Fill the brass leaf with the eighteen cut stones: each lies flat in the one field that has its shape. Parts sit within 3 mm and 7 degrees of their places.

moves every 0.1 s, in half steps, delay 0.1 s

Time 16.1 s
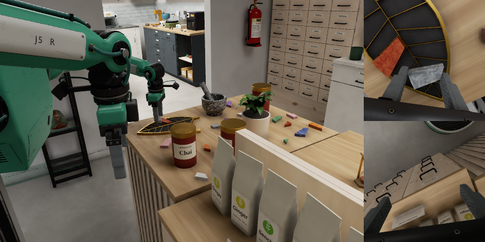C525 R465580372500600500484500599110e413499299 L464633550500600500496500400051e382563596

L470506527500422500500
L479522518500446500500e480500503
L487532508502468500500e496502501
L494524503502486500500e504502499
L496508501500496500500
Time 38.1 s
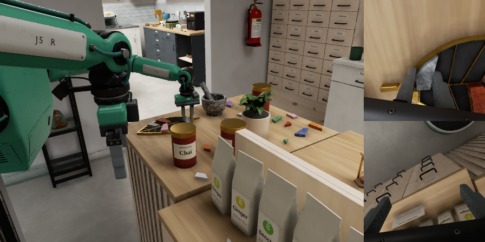C525 R465580372500600500484500599110e413499299 L500643561500600499403500478028e411569584

hold
hold
hold
hold
L499474496
L502452489500506500503
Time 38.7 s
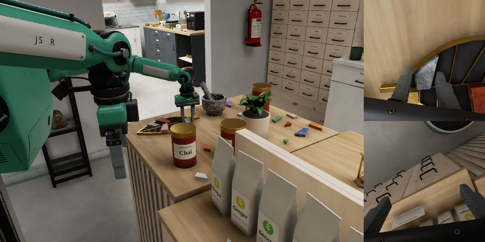C525 R465580372500600500484500599110e413499299 L500642561499600499403499478035e411569585

L519440466500520500500
L536444437500536500500
L547448411500550500500e564480460
L549448398500558500500e569476454
L548448390500560498500
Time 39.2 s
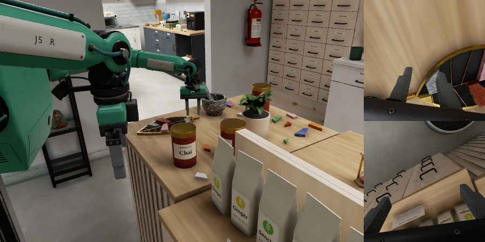C525 R465580372500600500484500599110e413499299 L509628544499600499401500512038e422564578

L541448387498562498500
L535448386498564500500
L529448385500566500500
L523448384500564498500
L516448382500564498500
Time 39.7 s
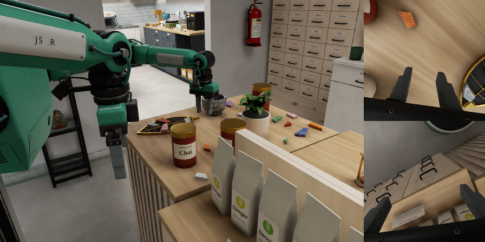C525 R465580372500600500484500599110e413499299 L518615514500600499423500564038e438559563

L508452383500564500500
L502456382500564500500
L494474383500564500500
L488498384500564498500
L483530387500562498500
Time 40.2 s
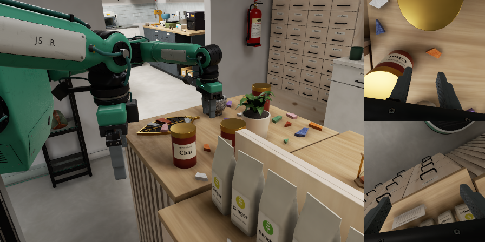C525 R465580371500600500484500599110e413499299 L519607483500600500472500596038e450556547

L478552394500558500500
L472566395500558500500
L468566398498556498500
L465562405498552498500
L465558417500544498500
